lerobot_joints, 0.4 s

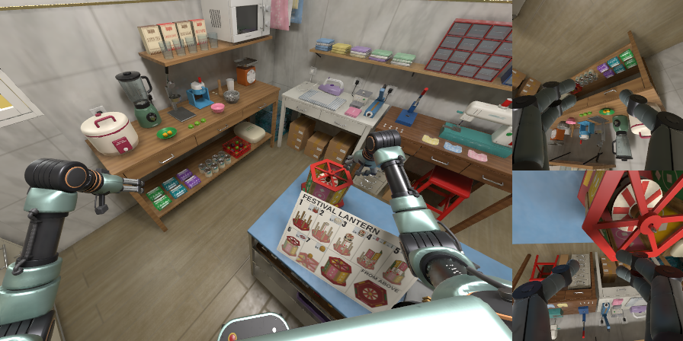R joints 26 37 84 23 -91 -51, 591 -519 249, 33 -23 -92, 69 72 7, 46, tips 0 -32 146, 12 31 146, -12 32 147. L joints 18 36 113 35 -97 -77, 562 369 316, 50 0 -87, 0 100 0, 56, tips 0 37 145, 12 -36 146, -12 -36 146. Torso joints 842. Base. Camera 133 -12 804, 68 -10 -73, -15 -99 0
{"right_j1.pos": 26.1, "right_j2.pos": 36.6, "right_j3.pos": 84.2, "right_j4.pos": 23.2, "right_j5.pos": -90.6, "right_j6.pos": -51.0, "right_grip.pos": 36, "right_thumb_x.pos": 0.0, "right_thumb_y.pos": -31.9, "right_thumb_z.pos": 145.5, "right_index_x.pos": 11.5, "right_index_y.pos": 30.9, "right_index_z.pos": 146.3, "right_middle_x.pos": -11.5, "right_middle_y.pos": 31.5, "right_middle_z.pos": 146.5, "left_j1.pos": 18.1, "left_j2.pos": 35.9, "left_j3.pos": 112.8, "left_j4.pos": 35.4, "left_j5.pos": -96.6, "left_j6.pos": -76.8, "left_grip.pos": 44, "left_thumb_x.pos": 0.0, "left_thumb_y.pos": 37.1, "left_thumb_z.pos": 145.3, "left_index_x.pos": 11.5, "left_index_y.pos": -35.7, "left_index_z.pos": 146.2, "left_middle_x.pos": -11.5, "left_middle_y.pos": -35.8, "left_middle_z.pos": 146.4, "t1.pos": 841.7, "forward.pos": 0.0, "left.pos": 0.0, "turn_left.pos": 0.0}

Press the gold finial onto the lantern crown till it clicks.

{"right_j1.pos": 24.2, "right_j2.pos": 38.0, "right_j3.pos": 85.9, "right_j4.pos": 23.5, "right_j5.pos": -89.5, "right_j6.pos": -48.4, "right_grip.pos": 37, "right_thumb_x.pos": 0.0, "right_thumb_y.pos": -32.0, "right_thumb_z.pos": 145.5, "right_index_x.pos": 11.5, "right_index_y.pos": 31.0, "right_index_z.pos": 146.3, "right_middle_x.pos": -11.5, "right_middle_y.pos": 31.5, "right_middle_z.pos": 146.5, "left_j1.pos": 18.1, "left_j2.pos": 35.9, "left_j3.pos": 112.8, "left_j4.pos": 35.4, "left_j5.pos": -96.6, "left_j6.pos": -76.8, "left_grip.pos": 44, "left_thumb_x.pos": 0.0, "left_thumb_y.pos": 37.2, "left_thumb_z.pos": 145.2, "left_index_x.pos": 11.5, "left_index_y.pos": -35.8, "left_index_z.pos": 146.0, "left_middle_x.pos": -11.5, "left_middle_y.pos": -35.9, "left_middle_z.pos": 146.3, "t1.pos": 841.7, "forward.pos": 0.0, "left.pos": 0.0, "turn_left.pos": 0.0}
